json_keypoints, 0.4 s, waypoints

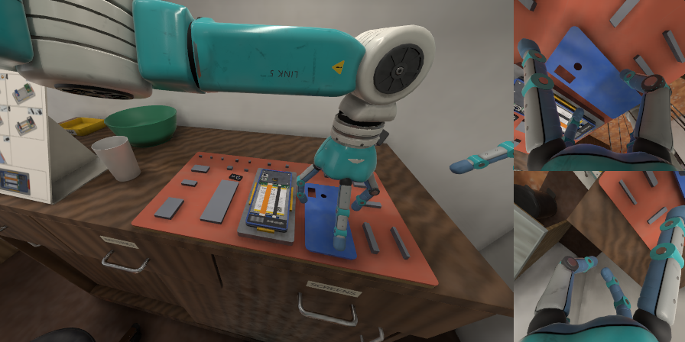R 401 -298 146, 1 0 -100, 100 2 1, 12, tips 0 -13 123, 96 0 108, 0 12 123, -96 0 109. L 404 -64 57, -1 -1 -100, 1 -100 1, 77, tips 0 46 123, 92 0 112, 0 -45 123, -93 0 112. Base. Camera 161 19 292, 78 18 -60, 22 -98 0
{"right": {"points": [399.5, -298.6, 266.1, 385.1, -298.6, 145.9, 416.8, -298.0, 146.3], "thumb": [0.0, -12.8, 123.0], "index": [96.4, 0.0, 108.4], "middle": [0.0, 12.3, 123.0], "ring": [-96.0, 0.0, 108.7]}, "left": {"points": [405.0, -63.0, 176.7, 405.0, -112.1, 57.0, 403.6, -15.2, 56.4], "thumb": [0.0, 45.6, 123.2], "index": [92.3, 0.0, 112.0], "middle": [0.0, -44.7, 123.2], "ring": [-92.8, 0.0, 111.6]}, "base": [0.0, 0.0, 0.000]}

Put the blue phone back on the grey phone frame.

{"right": {"points": [399.6, -298.5, 266.1, 385.0, -298.4, 145.9, 417.1, -297.9, 146.3], "thumb": [0.0, -12.9, 123.0], "index": [96.5, 0.0, 108.2], "middle": [0.0, 12.6, 123.1], "ring": [-95.7, 0.0, 109.6]}, "left": {"points": [404.9, -64.3, 152.0, 405.0, -113.4, 32.2, 404.3, -16.2, 31.9], "thumb": [0.0, 46.3, 123.1], "index": [96.3, 0.0, 108.0], "middle": [0.0, -45.1, 123.2], "ring": [-96.1, 0.0, 108.6]}}
